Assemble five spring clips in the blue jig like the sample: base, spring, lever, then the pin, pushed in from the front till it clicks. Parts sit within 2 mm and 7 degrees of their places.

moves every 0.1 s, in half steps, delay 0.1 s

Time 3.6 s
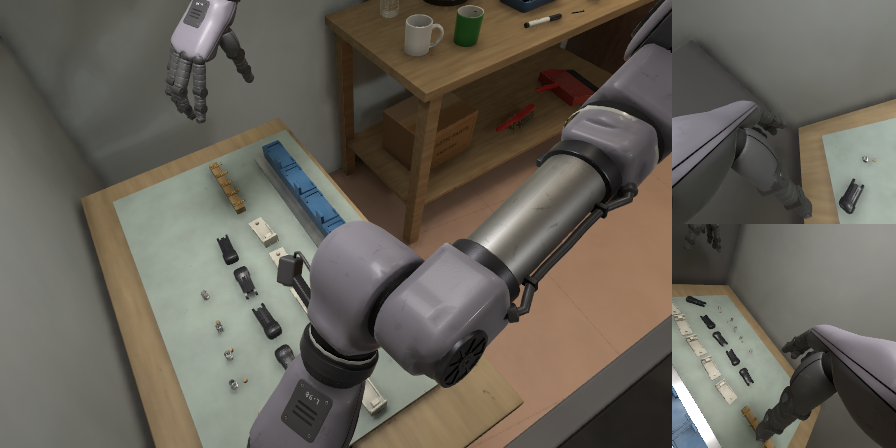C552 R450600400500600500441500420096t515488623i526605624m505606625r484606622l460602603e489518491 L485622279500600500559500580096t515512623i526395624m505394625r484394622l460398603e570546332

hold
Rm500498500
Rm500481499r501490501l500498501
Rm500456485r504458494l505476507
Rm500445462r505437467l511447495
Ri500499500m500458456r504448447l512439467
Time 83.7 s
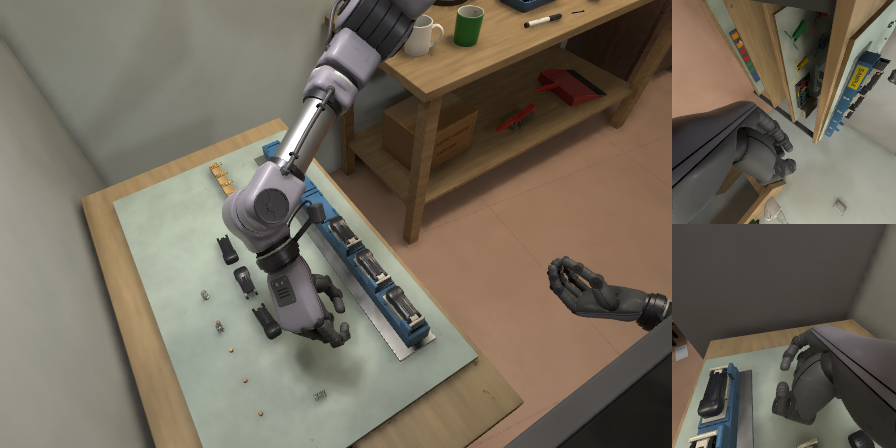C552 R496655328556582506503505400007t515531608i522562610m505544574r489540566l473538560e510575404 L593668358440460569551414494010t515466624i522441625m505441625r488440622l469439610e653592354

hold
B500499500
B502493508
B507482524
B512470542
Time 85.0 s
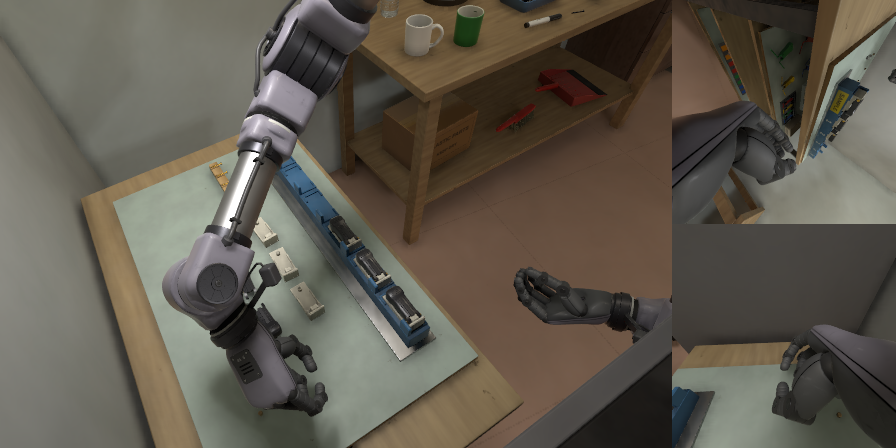C552 R487655306554582517521506402007t515531608i522562610m505544574r489540566l473538560e487575383 L577668353429460557551414503010t515466624i522441625m505441625r488440622l469439610e636592360

hold
R500500500
hold
hold
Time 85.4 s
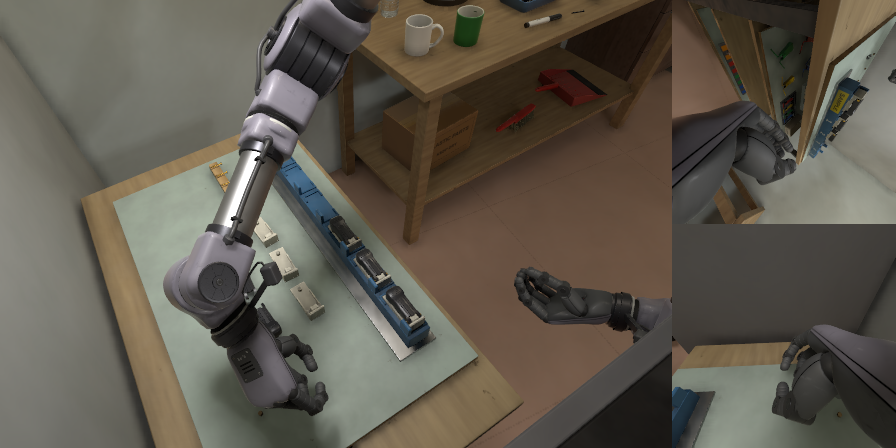C552 R486655306554582516521506402007t515531608i522562610m505544574r489540566l473538560e487575383 L577668353429460558551414503010t515466624i522441625m505441625r488440622l469439610e636592360

hold
R491536497
R484570493
R486580489
R486568492
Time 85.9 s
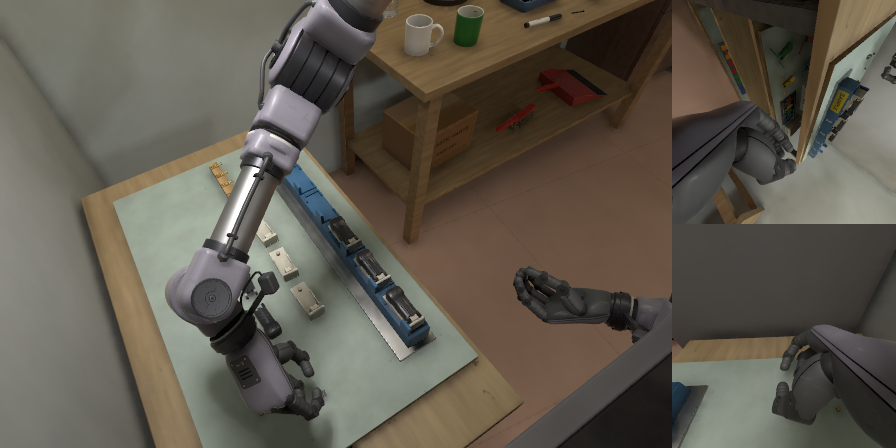C552 R484664305555582516521505402007t515531608i522562610m505544574r489540566l473538560e491579370 L577668352429460557551414503010t515466624i522441625m505441625r488440622l469439610e636592360

R491540497
hold
R499504504
hold
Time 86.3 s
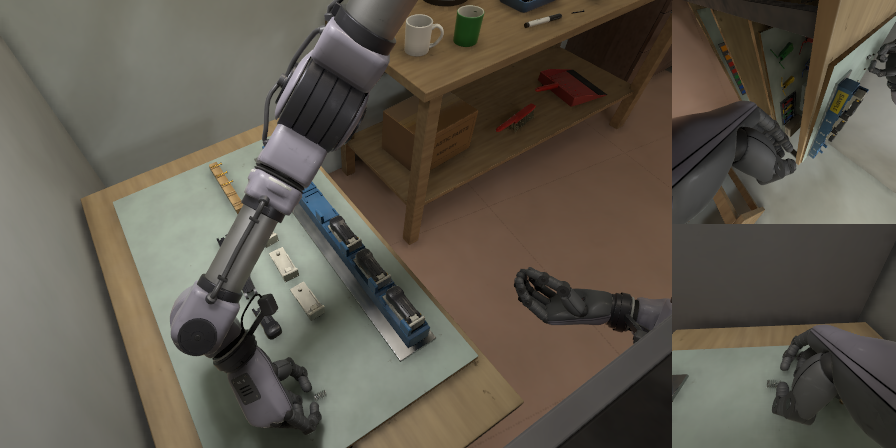C552 R483671304555582516521505402007t515531608i522562610m505544574r489540566l473538560e492579362 L577668352429460558551414503010t515466624i522441625m505441625r488440622l469439610e636592360

R500500500
hold
R501502501
R510510504
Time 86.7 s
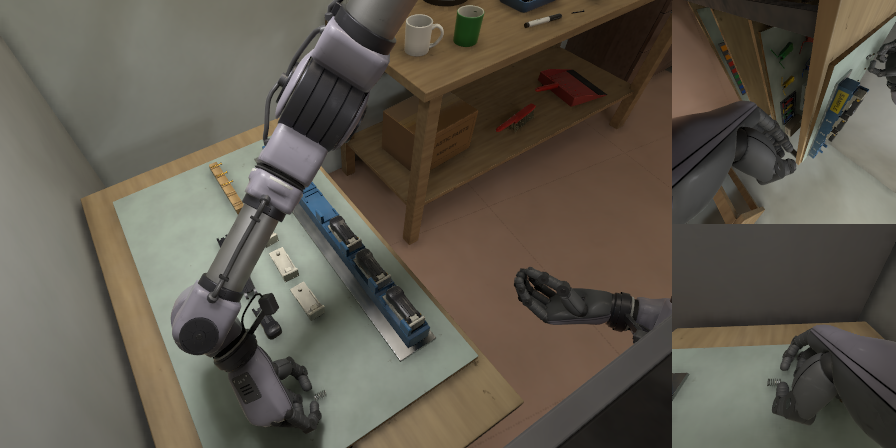C552 R483671304554582516521506402007t515531608i522562610m505544574r489540566l473538560e492579362 L577668353429460558551414503010t515466624i522441625m505441625r488440622l469439610e636592360

R518518507
R517522505
R509518503
R500510500
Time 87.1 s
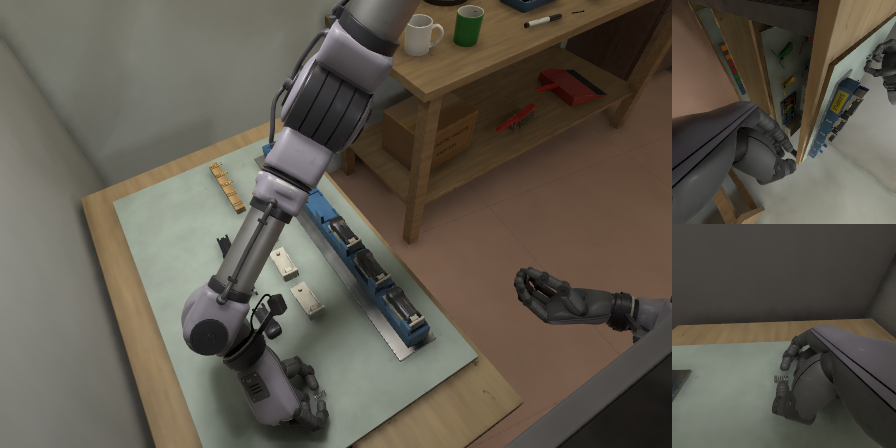C552 R486675305554582517521506402007t515531608i522562610m505544574r489540566l473538560e494580361 L577668353429460558551414503010t515466624i522441625m505441625r488440622l469439610e636592360

hold
R499504501500500500500
hold
hold
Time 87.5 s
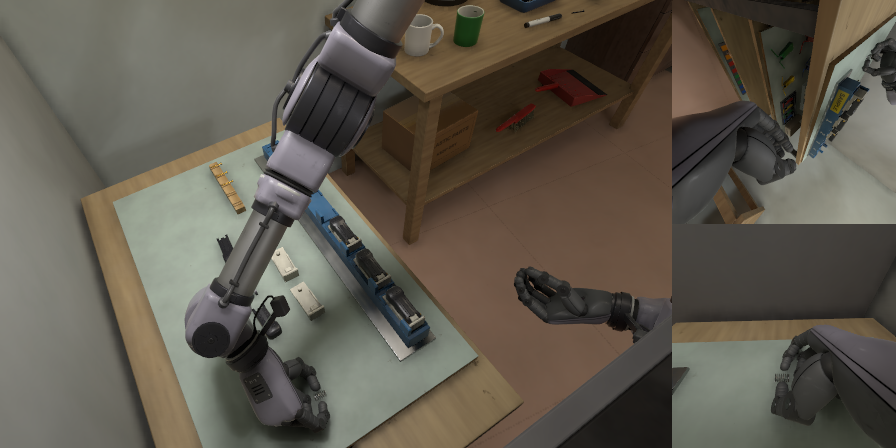C552 R486675305553583516521505402007t517531608i522562610m505544574r489540566l473537559e494580360 L577668353429460557551414503010t515466624i522441625m505441625r488440622l469439610e636592360

R500506503501500496500t498500501
R500506503503500494500t498502501i500498500
Rt498505500i499495500
Rt498505500
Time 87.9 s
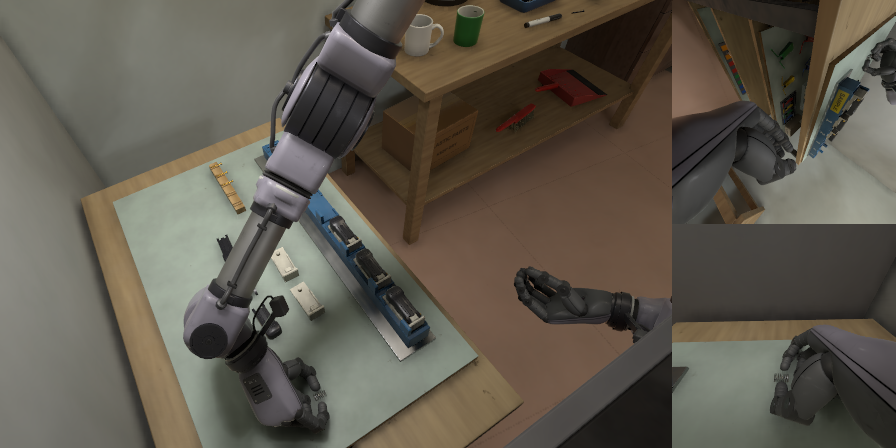C552 R485675305554583515522504402008t517530608i522562610m505544574r489540566l473537559e494579359 L577668353429460557551414503010t515466624i522441625m505441625r488440622l469439610e636592360

Ri500495500
Ri500495500
R501506504i499495500
Rt497500500i499495500
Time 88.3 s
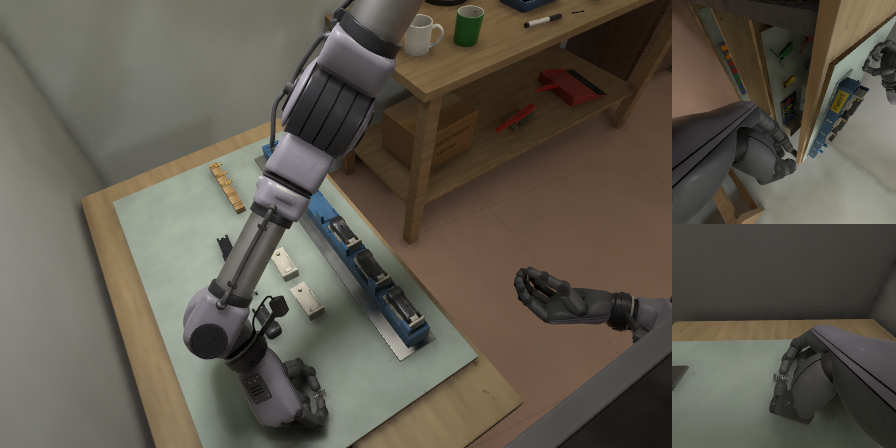C552 R485676305553583516522504403004t518531608i522556610m505544574r489540566l473537559e494579359 L577668353429460557551414503010t515466624i522441625m505441625r488440622l469439610e636592359

Rt497501500i500499499
Rt498504499i500498498m500500498r500500498l500501499
Ri500498498m500500497r500500497l500501498
R502502507t498506499i500496498m500500497l500500497
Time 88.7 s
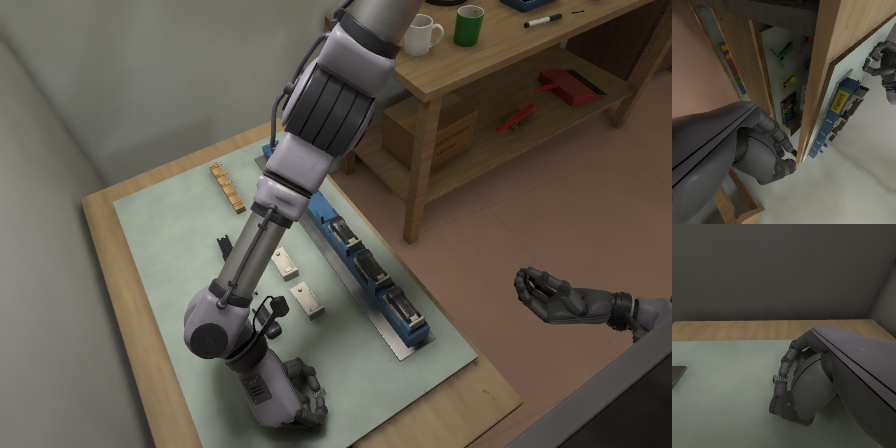C552 R485676305553584515522504402003t518530608i521553609m505544574r489540565l473537558e494579359 L577668353429460557551414503010t515466624i522441625m505441625r488440622l469439610e636592360

R500484508m500500497r500500497l500500498
R499464510506504497500m500500497r500500497l500500498
R494458509506510508500m500500497r500500497l500501498
R493464510507518521500i500497499m500500497r500501498
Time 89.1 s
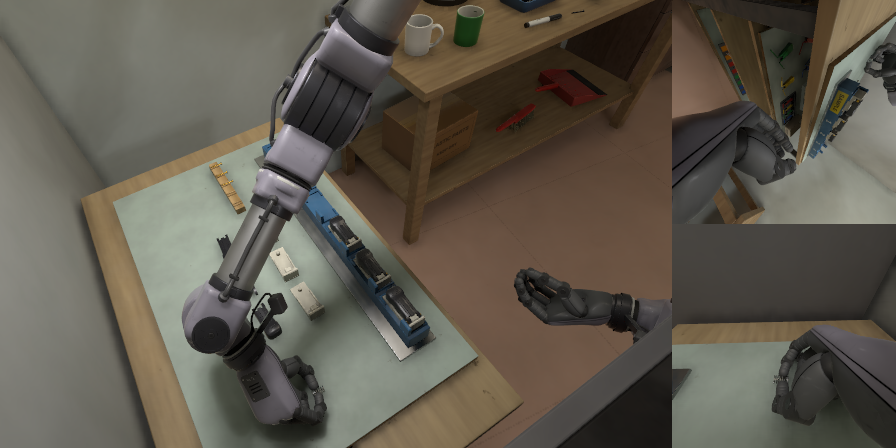C552 R485672305553583516521506402001t516532608i521552609m505544570r489540561l473537555e493580366 L577668352429460558551414503010t515466624i522441625m505441625r488440622l469439610e636593360

R490472513508524532500m500500497r500501498l500501499
R488482516509530542500t501505499i500495498l500501499
R485492516511534547500m500501498r500501498
R483494514511536549500t501506498l500501499
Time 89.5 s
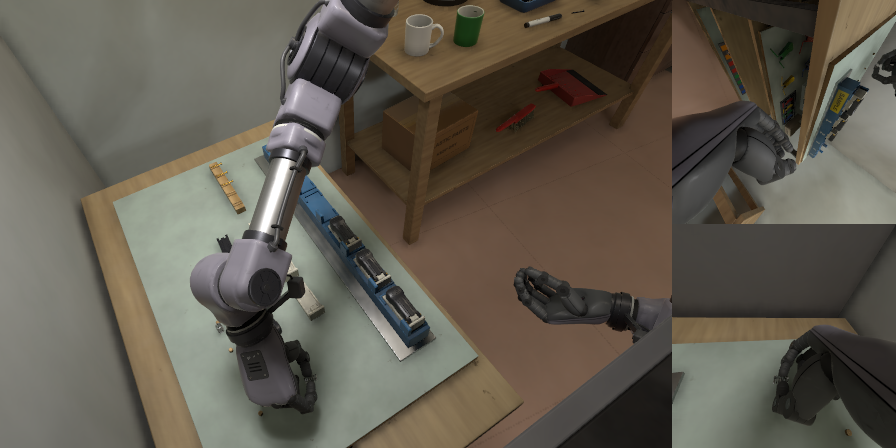C552 R481666308532594514499516401001t516532609i521552610m505544566r488541559l473539553e497581392 L577668353429460558551414503010t515466624i522441625m505441625r488440622l469439610e636592360

R482494516511536552500
R480496514512536554500
R480498514512536554500
R480498514514534555500
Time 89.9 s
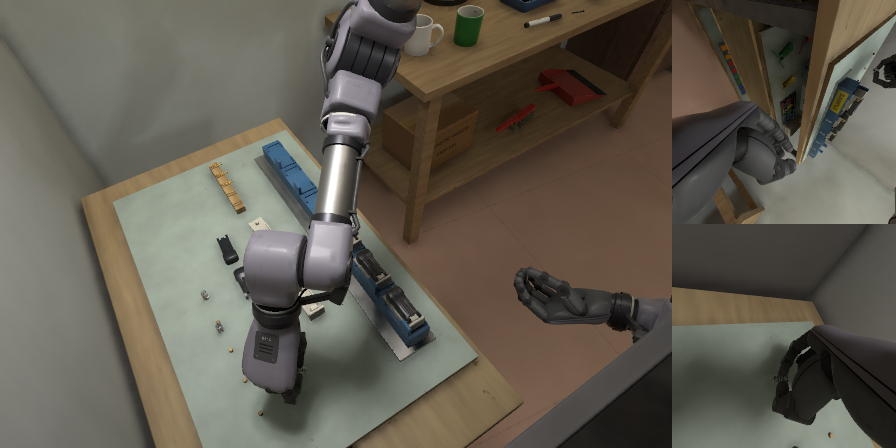C552 R476665311505598517471517406001t516532609i521552610m505545565r488542557l472540552e508584397 L577668353429460558551414503010t515466624i522441625m505441625r488440622l469439610e636592360

R482500516514534555500
R480500514514534552500
R480502514515536554500
R479502513515536554500
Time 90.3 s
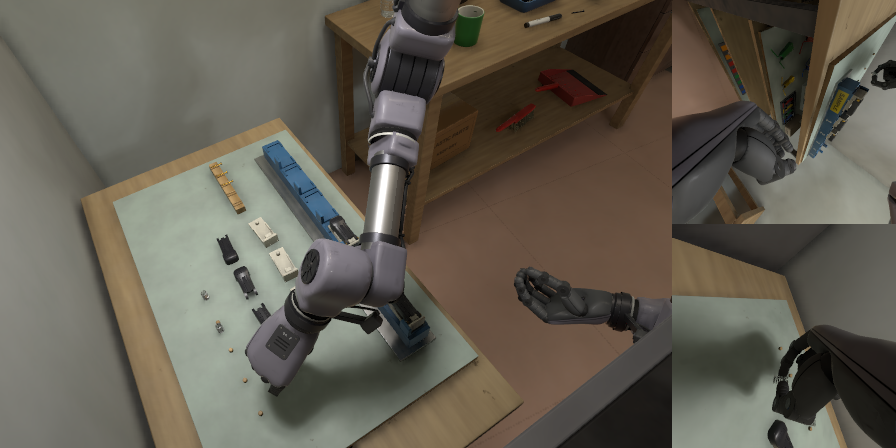C552 R470664315470591530440506420001t516532609i521552610m505545565r488542557l472540552e525591391 L577668353429460558551414503010t515466624i522441625m505441625r488440622l469439610e636592360

R480502512512536554500
R479502513514534552500
R482514510511528544500
R489532506508518530500
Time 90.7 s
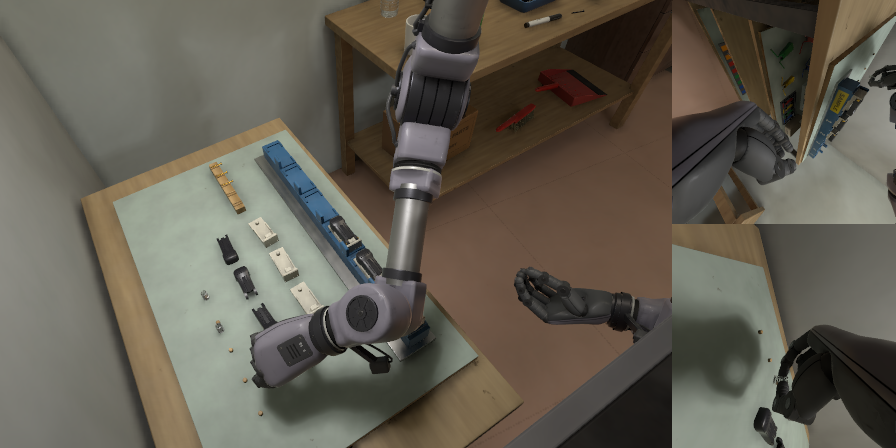C552 R465664318451574546424489436001t516532609i521552610m505545565r488542557l472540552e529593381 L577668353429460557551414503010t515466624i522441625m505441625r488440622l469439610e636592360

R494538503504510515500
R499522501
R500506500
Rt502505498
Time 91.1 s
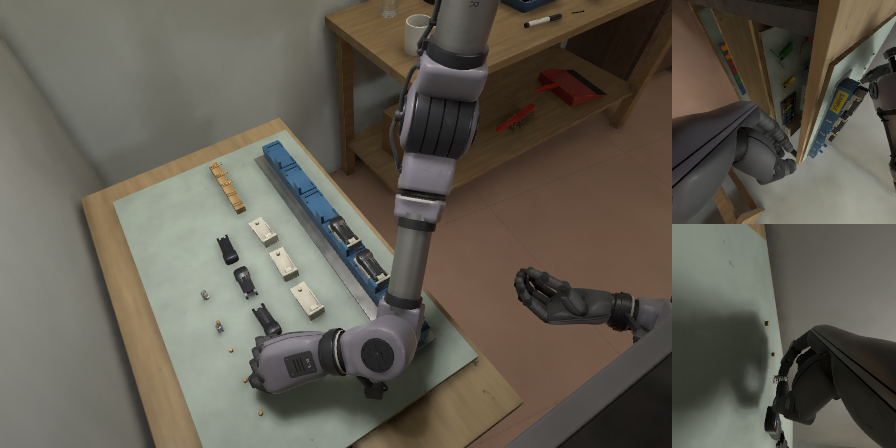C552 R464669319445565553421480443001t516532609i521552610m505545565r488542557l472540552e530593369 L577668352429460557551414503010t515466624i522441625m505441625r488440622l469439610e636592360

Rt501504499i500497498r500500501l500500501
Rm500499501r500500502l500499501
Rm500499502l500499502
hold
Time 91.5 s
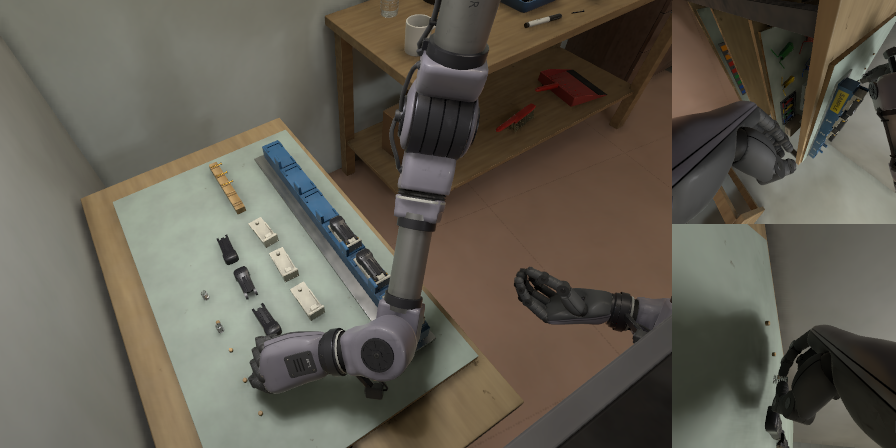C552 R464669319445565553421480443001t516532609i521552610m505544566r488542559l473539553e530593369 L577668353429460557551414503010t515466624i522441625m505441625r488440622l469439610e636592360

hold
R503510497496500499500
R504516496493500496500
R504512496494500497500
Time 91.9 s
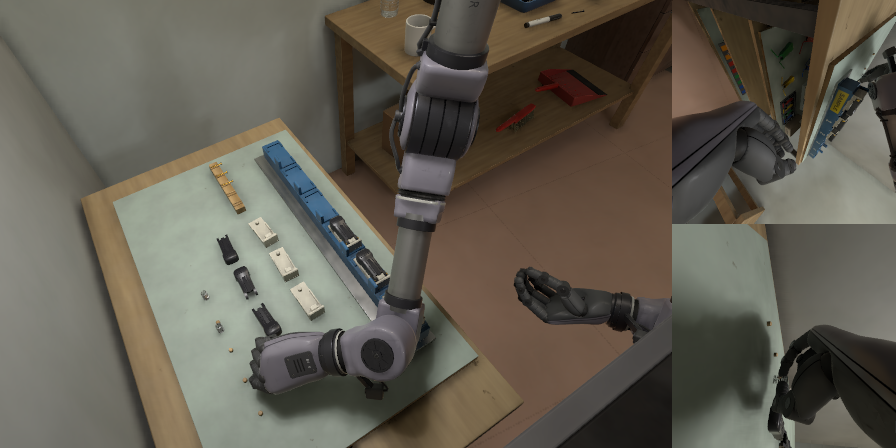C552 R464671319446566552420479443001t516532609i521552610m505544567r488542559l473539554e530593369 L577668353429460558551414503010t515466624i522441625m505441625r488440622l469439610e636592360

hold
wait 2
Rt501502499i500498499
Rt501500500i500499500
Rt500499500i500501500
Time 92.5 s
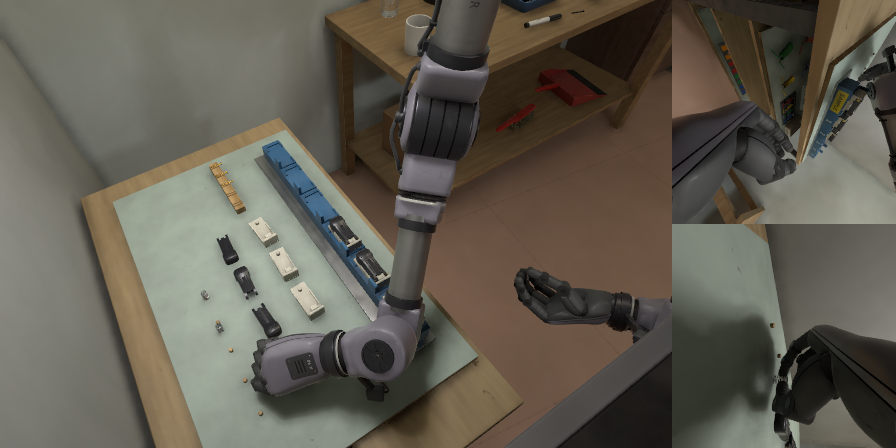C552 R464672319446567551420479443001t516532609i521552610m505544567r488542559l473539554e530593369 L577668353429460558551414503010t515466624i522441625m505441625r488440622l469439610e636592360

hold
Rt499499500i500501500
Rt500498500i500502500
Rt500495500i501506500
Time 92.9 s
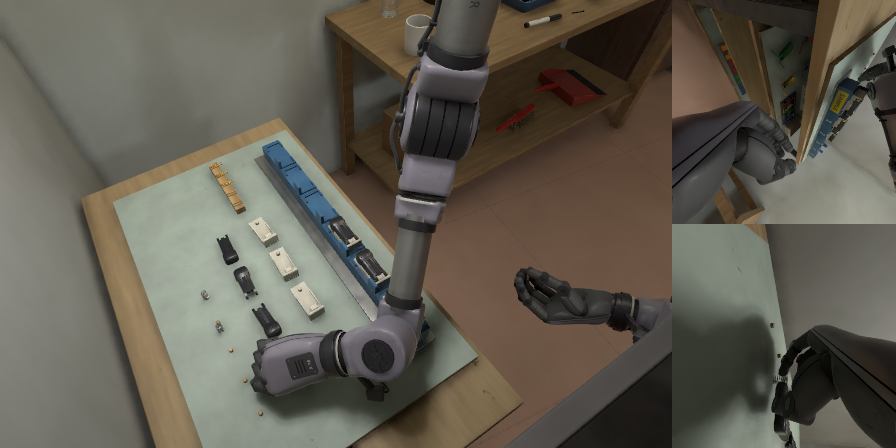C552 R464672319446568551420479443003t516531609i521554610m505544567r488542559l473539554e530593369 L577668353429460558551414503010t515466624i522441625m505441625r488440622l469439610e636592360

Ri501509499m500500504r500499503l500499502
Rt500498499m500500505r500499505l500499504
Rt499501500m500500505r500499505l500499504
R500484500t499503499m500500504
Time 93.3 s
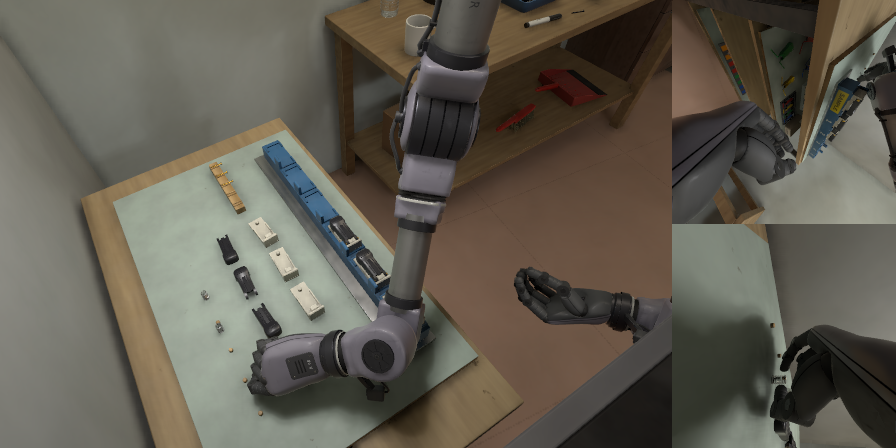C552 R464672319446567551420479443011t516527609i522562609m505543570r489541562l473538556e530593369 L577668353429460558551414503010t515466624i522441625m505441625r488440622l469439610e636592360

R503456500499500499500r500499502
R510446521487502487500t500498499i500504500l500500501
R522458558468506469500t500493500i501508500
R528476586456508460500t500491502i501509500
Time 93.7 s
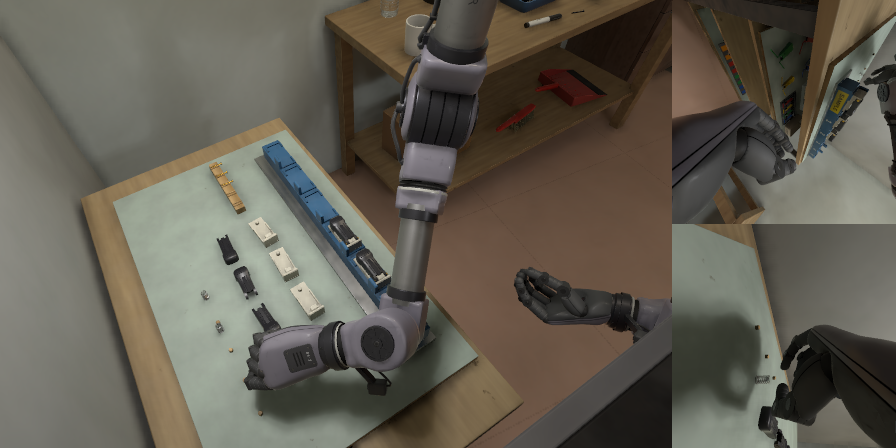C552 R466664321452575546418481446011t515528608i523565609m505543574r489540566l473538559e531592385 L577668352429460558551414503010t515466624i522441625m505441625r488440622l469439610e636592360

R531488597450508454500t500493501
R530494593450508454500t500497500
R530498593448510453500
R527510576460508461500
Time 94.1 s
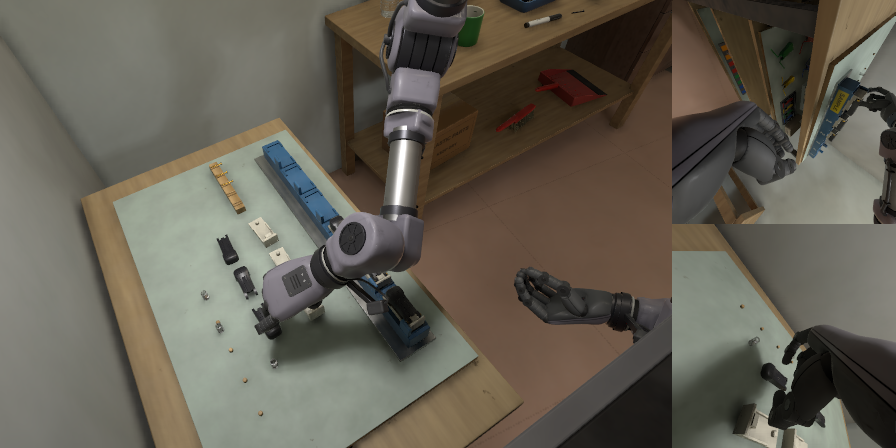C552 R473662338479596521411491455023t515520609i523573609m505543574r489540566l473538559e527585410 L577668352429460558551414503010t515466624i522441625m505441625r488440622l469439610e636592360

R518530548474506475500
R510534521486504486500
hold
R499504501
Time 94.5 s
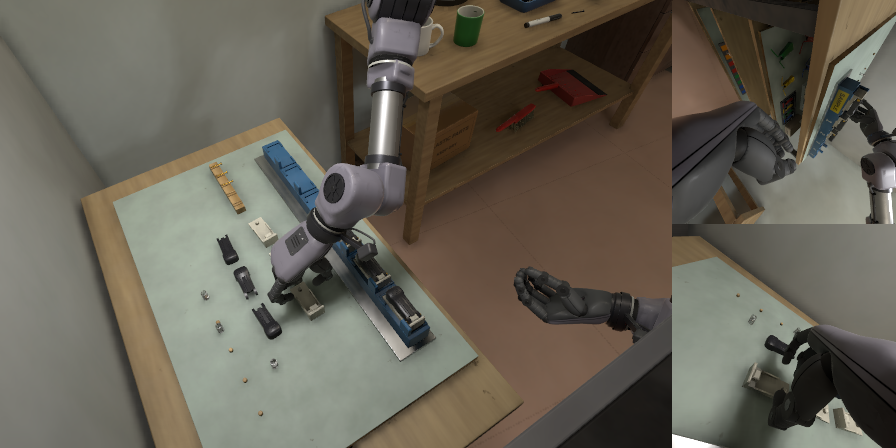C552 R478667349501600500408501460023t515520609i523573609m505543574r489540566l473538559e522575424 L577668352429460558551414503010t515466624i522441625m505441625r488440622l469439610e636592360

hold
R500500500
R503510497
R506524491
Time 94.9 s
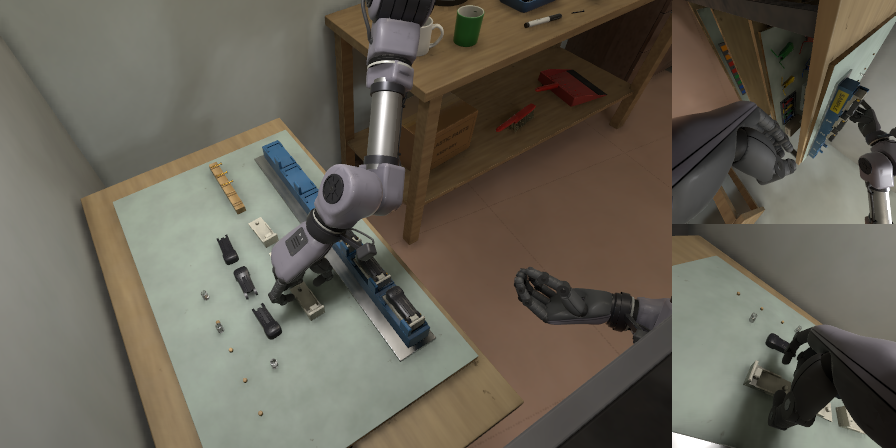C552 R478668349501600500408501460023t515520609i523573609m505543574r489540566l473538559e521575424 L577668353429460558551414503010t515466624i522441625m505441625r488440622l469439610e636592360

R507534487
R504536490
R501526499
R500512500501498501500
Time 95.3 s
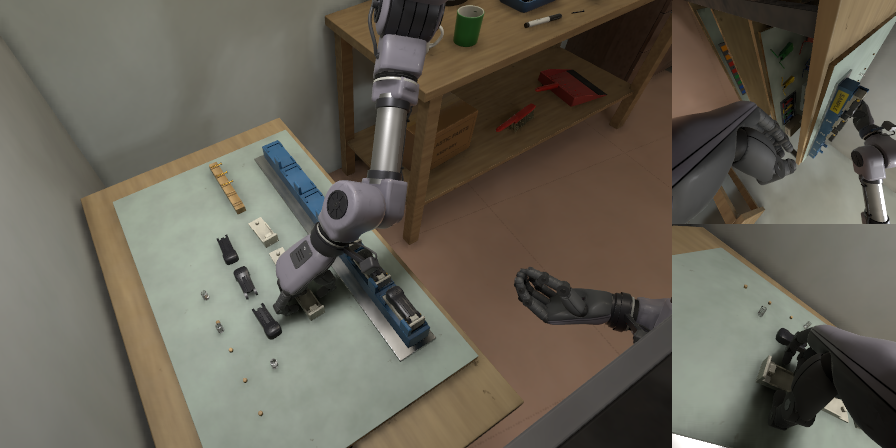C552 R479675347501600500408501460023t515520609i523573609m505543574r489540566l473538559e524579420 L577668352429460558551414503010t515466624i522441625m505441625r488440622l469439610e636592360

hold
R500500500500500500500
hold
Rt500504500i500497500
Rt500506500i499495500
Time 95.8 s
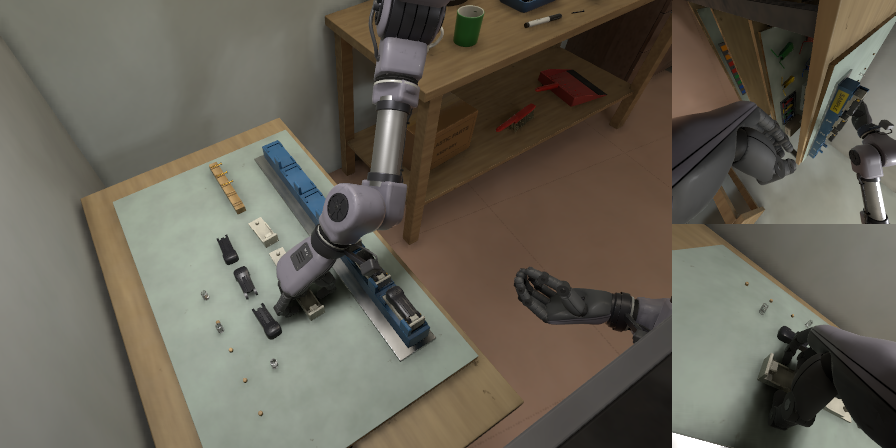C552 R479675347500600500409500460023t515520609i523573609m505543574r489540566l473538559e524580419 L577668353429460557551414503010t515466624i522441625m505441625r488440622l469439610e636592360

Rt500505500
Ri499495500
Ri499495500
Rt500497500i500499500
Rt501501499i500497499m500500499r500500499l500500499
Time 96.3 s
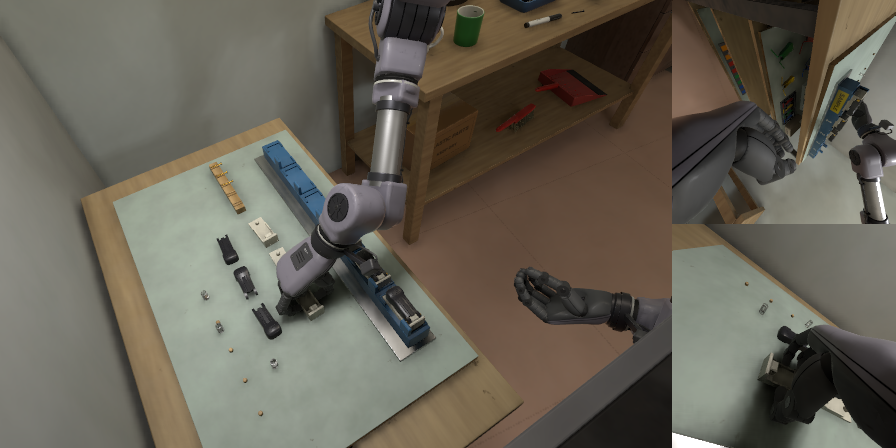C552 R479675347500600500409500460016t515524609i523566610m505543574r489540566l473538559e524580419 L577668352429460558551414503010t515466624i522441625m505441625r488440622l469439610e636592360

Rt501505497i500495497m500500497r500500497l500500497
R500488500t501507497i500494497
R500464500t500507498i499492497m500500497r500500497
R506438497500498500500t500508498m500500497r500500497l500500498
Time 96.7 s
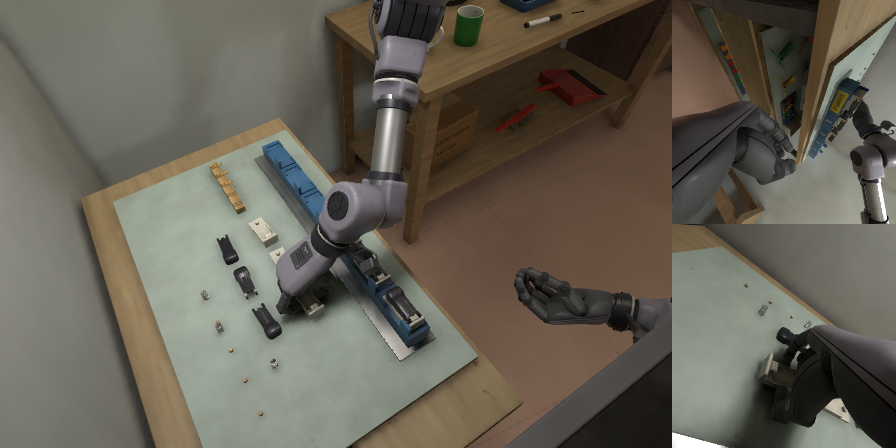C552 R479672347500600500408500460014t515525607i523565609m505544571r489540563l473538557e524578421 L577668352429460558551414503010t515466624i522441625m505441625r488440622l469439610e636592360

R515420490499496501500m500500497l500500498
R534422477497490500500t502508498m500500497r500500497l500500498
R555440464497484500500m500500497r500501497l500501498
R562466459497484500500
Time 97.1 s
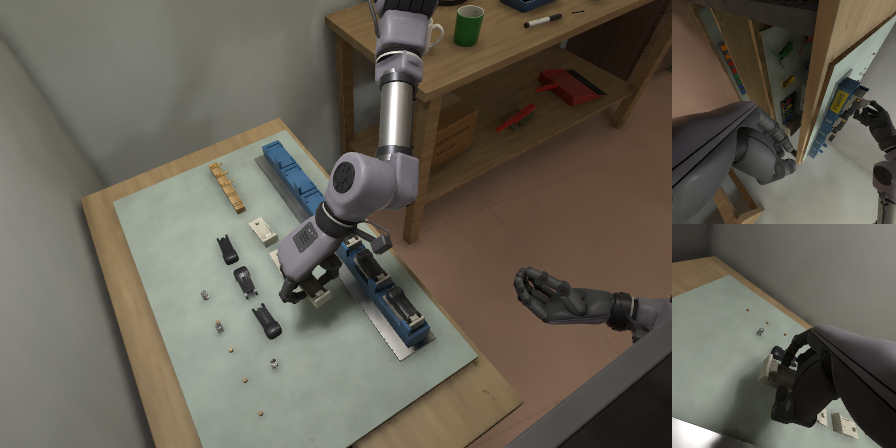C552 R483658344500600499411500455014t515526608i523565609m505544568r489540560l473538554e524574426 L577668353429460557551414503010t515466624i522441625m505441625r488440622l469439610e636592360

R555482464497486500500m500500497r500501498l500501498
R534492477499490499500
R514498491
Rm500501498r500501499l500501499
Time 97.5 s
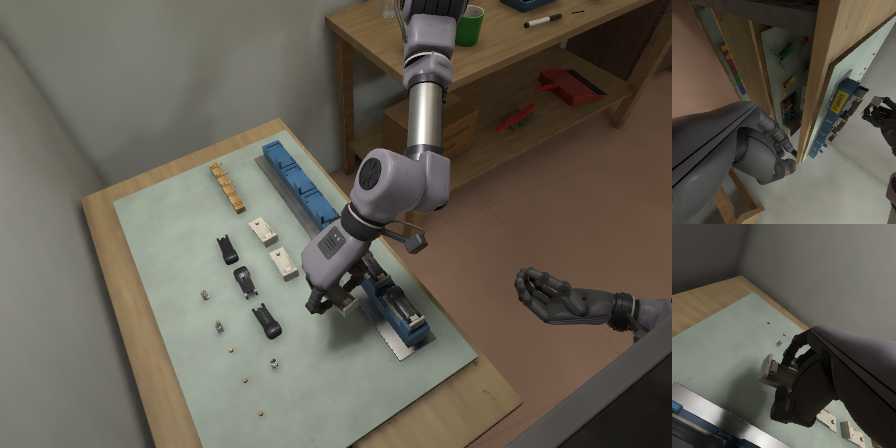C552 R493654337500600498415499447014t515526608i523565609m505544564r488541557l473539552e534577425 L577668352429460558551414503010t515466624i522441625m505441625r488440622l469439610e636592360

hold
hold
B496499497
B486495487
B471490474
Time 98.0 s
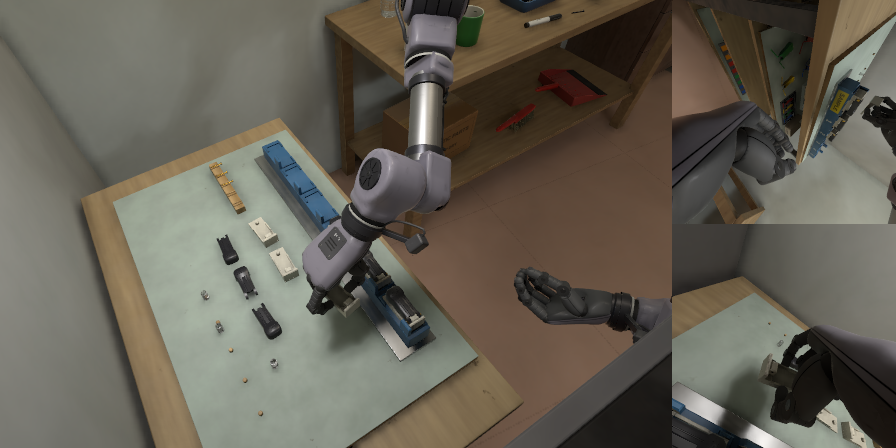C552 R493654338501600498415499447014t515526608i523565609m505545563r488542556l472540552e535577426 L577668353429460558551414503010t515466624i522441625m505441625r488440622l469439610e636592360

B457485463
B449482456
B447482454
B451484457
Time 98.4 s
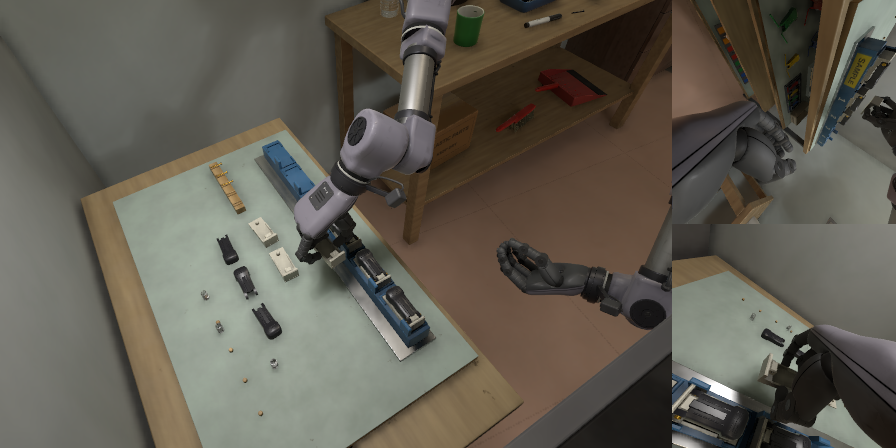C552 R487654370500600498409499458014t515526608i523565609m505545563r488542556l472540552e539577456 L571668376436460566551414497010t515466624i522441625m505441625r488440622l469439610e630592378

B459487464
B474491477
R500500492 B489496489
hold
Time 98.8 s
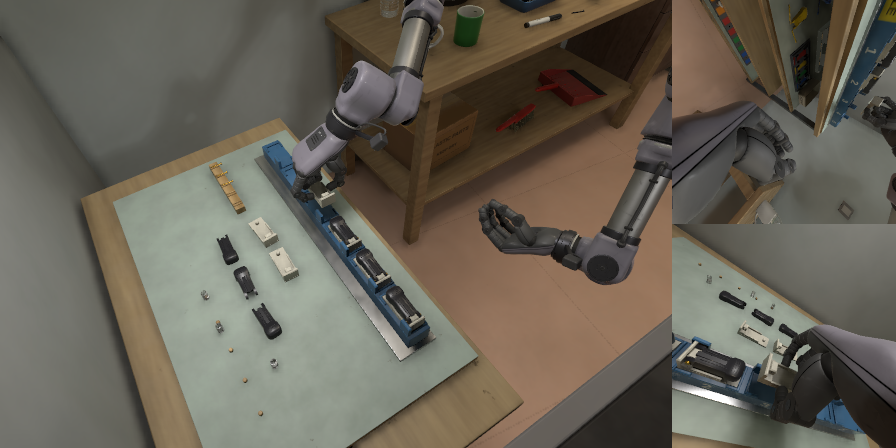C552 R485654396500600498406499466014t515526608i523565609m505545563r488542556l472540552e543577473 L569668394442460571551414492010t515466624i522441625m505441625r488440622l469439610e628592388

hold
hold
hold
hold
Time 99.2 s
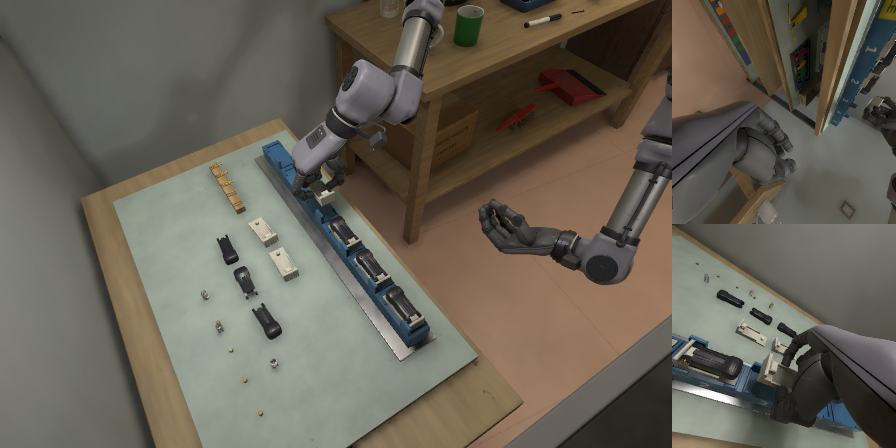C552 R484654396500600498406499466014t515526608i523565609m505545563r488542556l472540552e543577473 L569668393442460571551414492010t515466624i522441625m505441625r488440622l469439610e628592388

hold
hold
R500522500
R500542497499498501500
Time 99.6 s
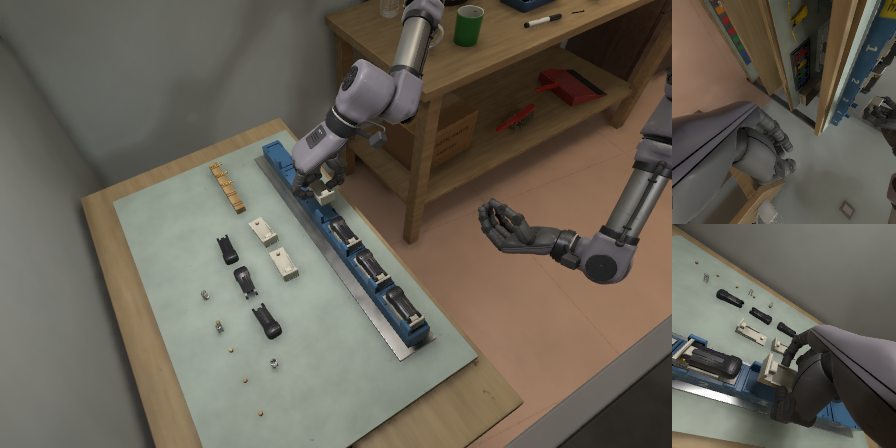C552 R484655396500600498406499466014t515526608i523565609m505545563r488542556l472540552e543577473 L569668393442460571551414492010t515466624i522441625m505441625r488440622l469439610e628592388

R500546497
R499540499500498500500
R499528499
R500518500
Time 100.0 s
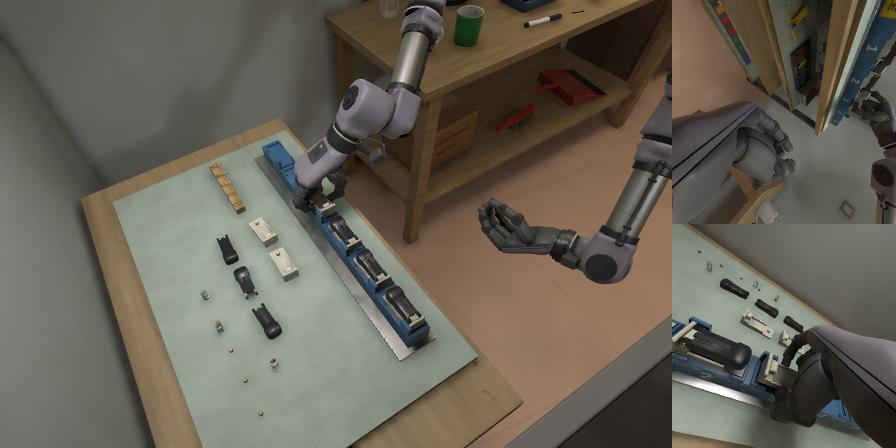C552 R484664395500600497406499465014t515526608i523565609m505545563r488542556l472540552e543580469 L569668393442460571551414492010t515466624i522441625m505441625r488440622l469439610e628592388

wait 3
Rt501506499i500493497r500501499
Rt500502500i500498499r500501500
Rt500499500i500501500r500499500
Rr500499501
Rt500499500i500501500
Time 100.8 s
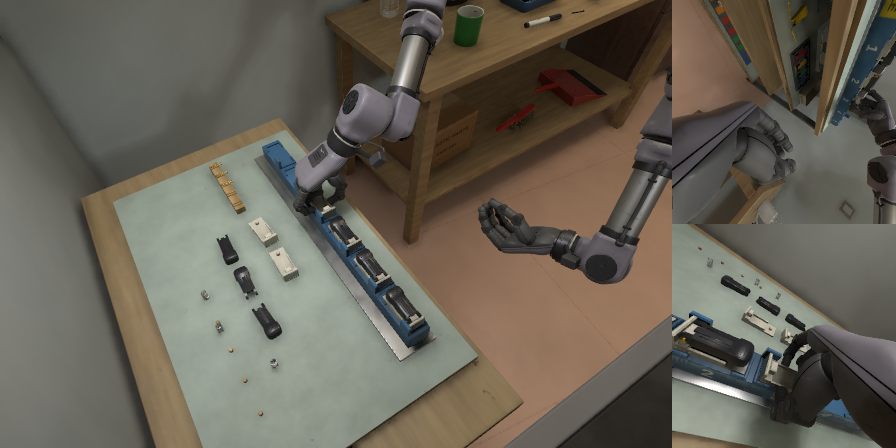C552 R484665395500600497406499465016t515525608i523567610m505545563r488542556l472540552e543580468 L569668393442460571551414492010t515466624i522441625m505441625r488440622l469439610e628592388

Rt500499500i500501500
Rt500496500i500503500
Rt500495501i500503500
Rt500497500i500503500m500500502r500500501l500499501
Rt501500500m500499504r500499503l500499503
R499496499m500500506r500499505l500499505
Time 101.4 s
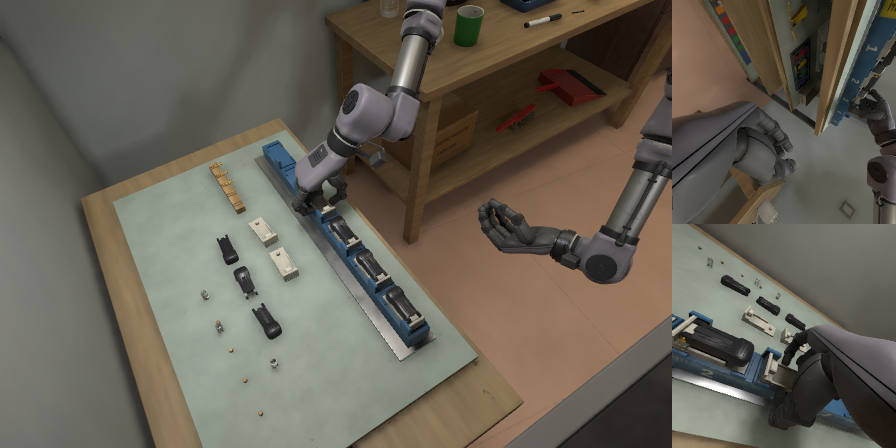C552 R484666395500600497406499465022t515520609i523570610m505545563r488542557l472539552e543580468 L569668393442460571551414492010t515466624i522441625m505441625r488440622l469439610e628592388

R499470499m500500506r500499506l500499505
R497446492t500502500i500498500m500500508r500499507l500499505
R488446461t500505500i500495500
R477462420
